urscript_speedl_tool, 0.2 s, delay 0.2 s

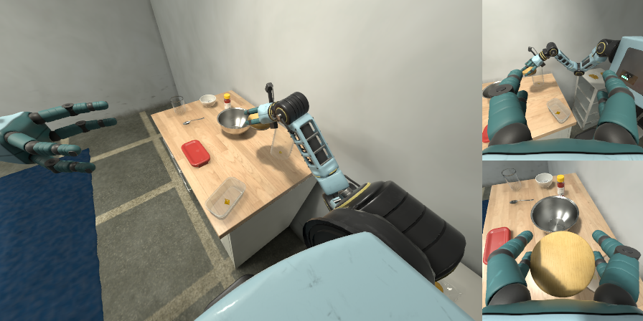R 73 360 558, -28 58 76, 94 0 34, 86, tips 19 -51 131, 19 51 131, -19 55 131, -19 -54 131. L -262 183 224, 97 10 24, 24 -2 -97, 112, tips 19 66 131, 19 -66 131, -19 -66 131, -19 66 131. Camera 585, 0 75 66, 100 0 0

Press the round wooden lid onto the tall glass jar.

speedl(in_tool([-0.045, 0.196, 0.004, -0.21, 0.00, 0.14]), a=5) # right
rq_move(59) # right
set_thumb([0.000, 0.000, 0.000]) # right
set_index([0.000, 0.000, 0.000]) # right
set_middle([0.000, -0.005, -0.002]) # right
set_ring([0.000, 0.006, 0.000]) # right
speedl(in_tool([0.001, 0.001, 0.002, 0.00, 0.00, 0.00]), a=5) # left
rq_move(0) # left
set_thumb([0.000, 0.000, 0.000]) # left
set_index([0.000, 0.000, 0.000]) # left
set_middle([0.000, 0.000, 0.000]) # left
set_ring([0.000, 0.000, 0.000]) # left
